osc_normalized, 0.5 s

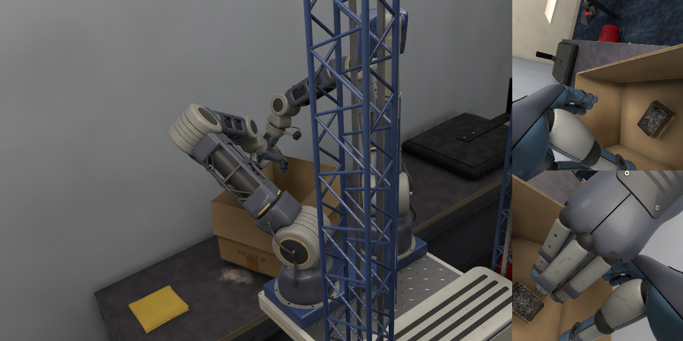R 700 -114 338, 7 -21 -97, 26 95 -19, 81, tips 13 -11 103, 18 89 104, 3 90 105, -11 90 102. L 648 -76 341, 30 4 -95, 23 97 12, 81, tips 13 11 103, 18 -90 104, 4 -90 105, -10 -90 102. Camera -673 760 1242, 75 -45 -49, -56 -82 -11

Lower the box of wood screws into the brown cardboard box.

done
